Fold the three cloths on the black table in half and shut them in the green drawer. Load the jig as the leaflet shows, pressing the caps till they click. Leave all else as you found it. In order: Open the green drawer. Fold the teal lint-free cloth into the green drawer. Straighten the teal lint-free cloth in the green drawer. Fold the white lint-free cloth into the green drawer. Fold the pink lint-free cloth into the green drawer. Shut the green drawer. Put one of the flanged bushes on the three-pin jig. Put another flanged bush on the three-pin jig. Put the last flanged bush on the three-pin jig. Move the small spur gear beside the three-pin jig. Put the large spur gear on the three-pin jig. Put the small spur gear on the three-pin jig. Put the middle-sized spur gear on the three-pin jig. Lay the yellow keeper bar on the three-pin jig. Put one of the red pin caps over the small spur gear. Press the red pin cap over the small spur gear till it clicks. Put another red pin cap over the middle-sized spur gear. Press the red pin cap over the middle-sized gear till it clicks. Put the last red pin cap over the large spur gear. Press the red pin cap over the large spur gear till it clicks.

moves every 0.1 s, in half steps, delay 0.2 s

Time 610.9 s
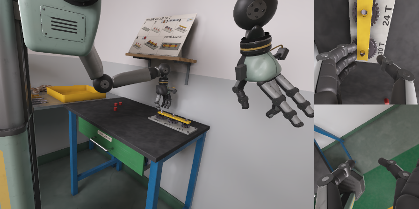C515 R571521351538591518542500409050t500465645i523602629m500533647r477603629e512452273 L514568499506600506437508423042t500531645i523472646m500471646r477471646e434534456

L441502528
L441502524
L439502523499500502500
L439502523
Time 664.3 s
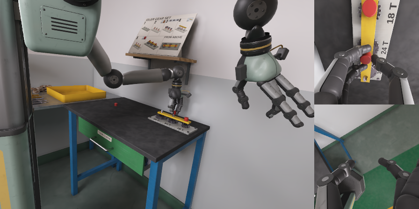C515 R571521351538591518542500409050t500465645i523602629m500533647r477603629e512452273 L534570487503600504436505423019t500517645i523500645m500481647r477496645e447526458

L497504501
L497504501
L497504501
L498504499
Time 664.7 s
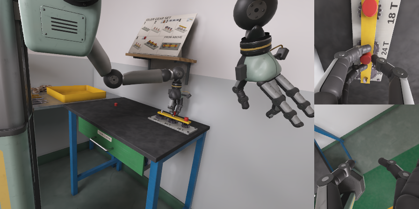C515 R571521351538591518542500409050t500465645i523602629m500533647r477603629e512452273 L534571487503600504436505423019t500517645i523500645m500481647r477496645e447526458

L498504499
L499504502
L499504502
L497504501
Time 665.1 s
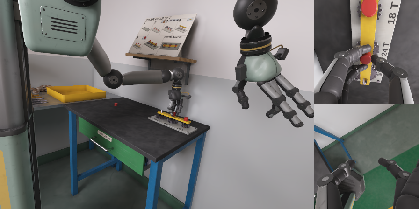C515 R571521351538591518542500409050t500465645i523602629m500533647r477603629e512452273 L534572486503600504436505423019t500517645i523500645m500481647r477496645e447526458

L497504501
L499496502
hold
hold
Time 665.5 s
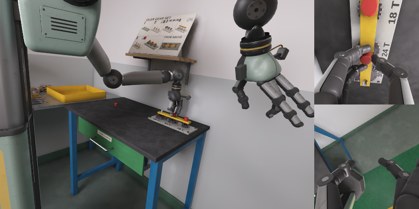C515 R571521351538591518542500409050t500465645i523602629m500533647r477603629e512452273 L534573487503600504436505423019t500518645i523500645m500481647r477496645e446527458

L498498499
hold
hold
Lt500497499m500504499
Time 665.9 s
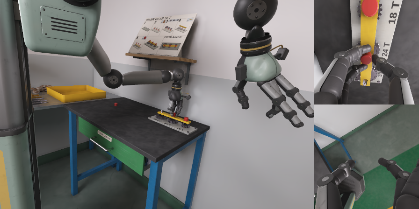C515 R571521351538591518542500409050t500465645i523602629m500533647r477603629e512452273 L534573487503600504436505423019t500518645i523500645m500482647r477496645e446526458

Lt500499500m500501500
L497498501t500501500i500499500m500499500r500499500
hold
Lt500501500i500498500m500499500r500498500
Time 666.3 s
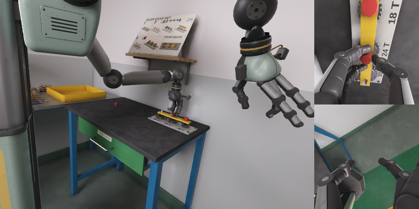C515 R571521351538591518542500409050t500465645i523602629m500533647r477603629e512452273 L534573487503600504436505423020t500519645i523500645m500481647r477496645e446526458

Lt500501500i500498500m500499500r500498500
Lt500504499i500495500m500496499r500495500
Lt500508500i500488501m500493500r500488501
Lt500509500i500483501m500492500r500483501
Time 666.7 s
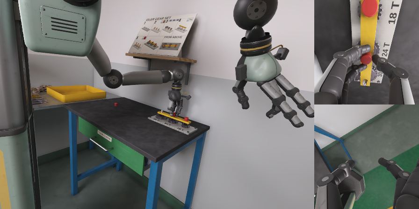C515 R571521351538591518542500409050t500465645i523602629m500533647r477603629e512452273 L534573487503600504436505423023t500520645i523499645m500480647r477495645e446526458

Lt500506500i500482501m500495500r500485501
Lt500502500i500487501m500498500
Lt500499500m500501500
Lt500498500m500502500
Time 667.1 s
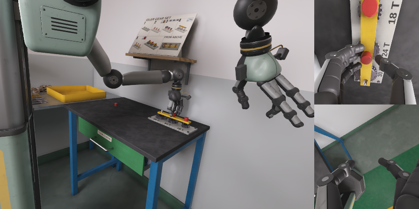C515 R571521351538591518542500409050t500465645i523602629m500533647r477603629e512452273 L534573487503600504436505423037t500527645i523484646m500473647r477481646e446526458

Li500498500m500503500
Lm500503500
hold
hold
L497496501
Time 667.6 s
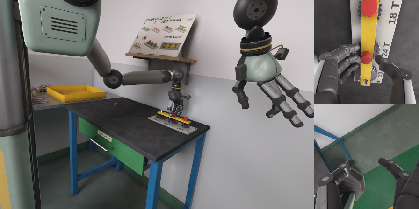C515 R571521351538591518542500409050t500465645i523602629m500533647r477603629e512452273 L534573487503600504436505423033t500526645i523476647m500476647r477476646e446526458

L497492501
L497486501499500502500
L497482501
L497482501497500501500
L497484501496500503500
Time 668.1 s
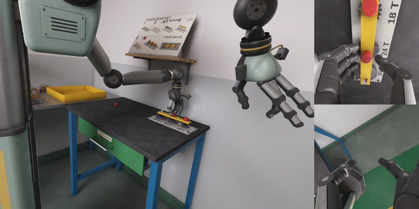C515 R571521351538591518542500409050t500465645i523602629m500533647r477603629e512452273 L534572487503600504436504423033t500526645i523476647m500476647r477476646e447526458

L497486501
L496490500
L496494500
L497496501
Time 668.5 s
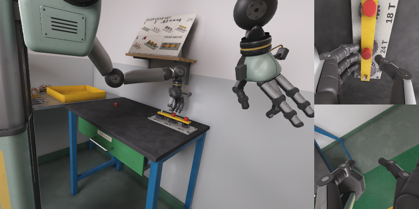C515 R571521351538591518542500409050t500465645i523602629m500533647r477603629e512452273 L534568487501600502436502423033t500526645i523476647m500476647r477476646e449525458

hold
hold
Lt500498500i500502500m500502500r500501500
Lt500494500i500505500m500505500r500504500
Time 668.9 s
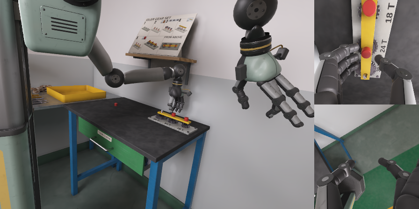C515 R571521351538591518542500409050t500465645i523602629m500533647r477603629e512452273 L534568487501600502436502423033t500526645i523476647m500476647r477476646e449525458

Lm500505500
Lt500494500i500505500m500505500r500504500
Lt500494500i500505500m500505500r500504500
Lt500495500i500505500m500505500r500504500
Lt500495500i500505500m500505500r500504500
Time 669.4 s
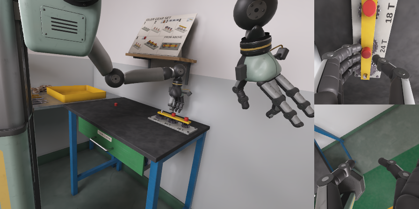C515 R571521351538591518542500409050t500465645i523602629m500533647r477603629e512452273 L534568487501600502436502423023t500521645i523481647m500481647r477480646e449525458

Lt500495500i500505500m500505500r500504500
Lt500495500i500505500m500505500r500504500
Lt500495500i500505500m500505500r500504500
Lt500495500i500505500m500505500r500505500
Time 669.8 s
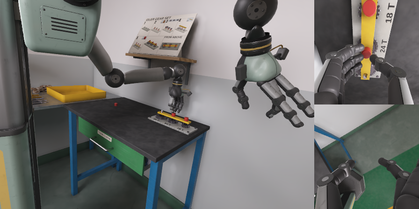C515 R571521351538591518542500409050t500465645i523602629m500533647r477603629e512452273 L534568487501600502436502423011t500515645i523487647m500487647r477485646e449525458

Lt500495500i500505500m500505500r500505500
Lt500495500i500505500m500505500r500505500
Lt500495500i500504500m500504500r500505500
Li500503500r500505500
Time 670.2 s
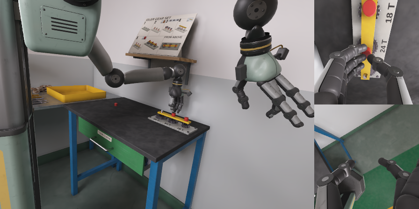C515 R571521351538591518542500409050t500465645i523602629m500533647r477603629e512452273 L534568487501600502436502423000t500510645i523492647m500492647r477490646e449525458

Lt500496498i500502499m500503498r500501499
Lt500495498i500502499m500505498r500501499
Li500502499
hold
hold
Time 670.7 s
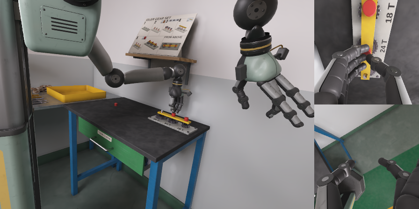C515 R571521351538591518542500409050t500465645i523602629m500533647r477603629e512452273 L534568487501600502436502423000t500507645i523497646m500493647r477494646e449525458

L497502501
L497504501
L497504501
L497504501m500504498
L497498501t500492496i500503499m500507497r500503499
Lt500482490i500508497m500513495r500508497
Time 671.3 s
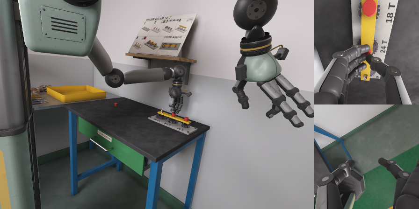C515 R571521351538591518542500409050t500465645i523602629m500533647r477603629e512452273 L534568487501600502436502423000t500507645i523497646m500493648r477494646e448525458

Lt500473483i500513494m500518492r500513494
Lt500474483i500511494m500519491
Lt500482489i500503498m500516493r500504498
Lt500490494i500496502m500515494r500497502
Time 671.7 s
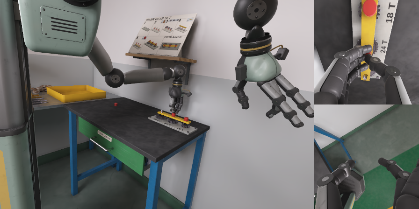C515 R571521351538591518542500409050t500465645i523602629m500533647r477603629e512452273 L534568487501600502436502423000t500503643i523504643m500492648r477501643e449525458

Lt500491495
L497502501t500491494m500515494
L497508501t500494496i500497502m500513495r500497502
L496512500t500497498i500496502m500510497r500496502
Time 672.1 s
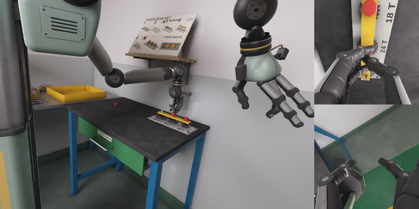C515 R571521351538591518542500409050t500465645i523602629m500533647r477603629e512452273 L534568487501600502436502423000t500500643i523505642m500489649r477503642e449525458

L496516500t500500499i500495502m500508497r500495502
L496522500t500503500i500494502m500505498r500494502
L496526500i500496502
L495530497t500498499i500499501m500505500r500499501
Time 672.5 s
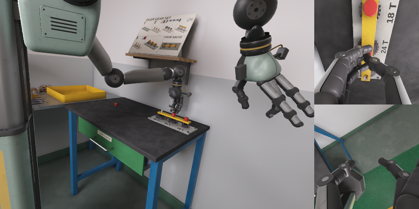C515 R571521351538591518542500409050t500465645i523602629m500533647r477603629e512452273 L534569487502600502436503423000t500503643i523501644m500491647r477499644e448525458

L495536497496502503500t500487493i500506497m500511497r500506497
L495540497t500478487i500512494m500516494r500512495
L493542496t500475485i500512493m500518493r500512494
L493542496t500477486i500508496
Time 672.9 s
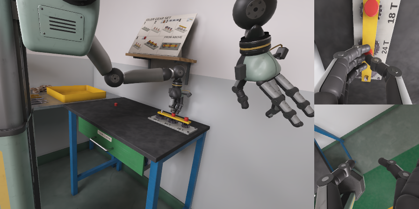C515 R570521351538591518542500409050t500465645i523602629m500533647r477603629e512452273 L534569487503600503436504423000t500505643i523498646m500492646r477496646e449525459

L493544496i500503498r500503498
hold
L494544499t500479487
L494546499
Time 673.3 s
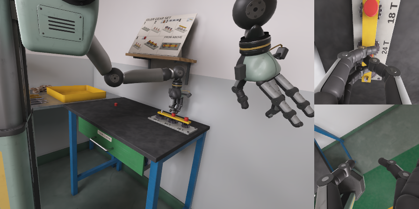C515 R570521351538591518542500409050t500465645i523602629m500533647r477603629e512452273 L534570487503600503436504424000t500501641i523510639m500491644r477508640e449525459

Lm500520495
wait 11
L495548497
hold
hold
L499512502
L496518500
L497514501i500500501m500522493
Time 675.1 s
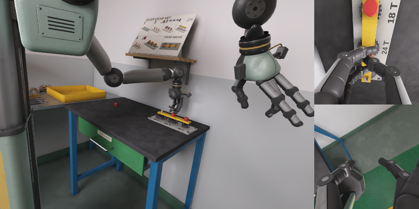C515 R570521351538590518542500409050t500465645i523602629m500533647r477603629e512452273 L534570487503600503436504424000t500500641i523510639m500490644r477508640e448525459

L494502499m500521493
L496496500
L497492501t500481488i500499500m500518493r500499501
L497492501t500493494i500491502m500514493r500492503
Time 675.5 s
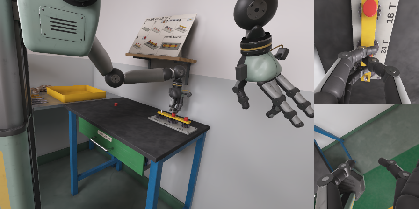C515 R571521351538591518542500409050t500465645i523602629m500533647r477603629e512452273 L534569487501600502435502424000t500499641i523510640m500489647r477508640e449525458

Lt500515503i500479505m500499497r500478506
Lt500527505i500474506m500490498r500472506
Li500473505m500489499r500479504
Lt500522503i500481502m500488500r500484502
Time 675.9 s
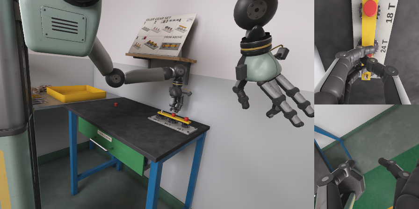C515 R571521351538591518542500409050t500465645i523602629m500533647r477603629e512452273 L534568487501600501435502424000t500498640i523503642m500487648r477501642e449525458

Lm500494500
Lt500507501i500495500
hold
hold
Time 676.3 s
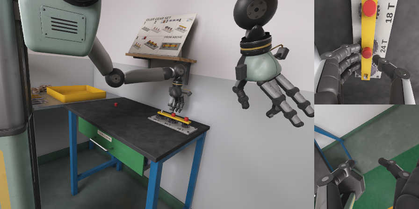C515 R571521351538591518542500409050t500465645i523602629m500533647r477603629e512452273 L534568487501600501435502424030t500523644i523477646m500476647r477478647e449525458

Lt500501500
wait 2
L496506500
L496512500
L496516500
L497514501
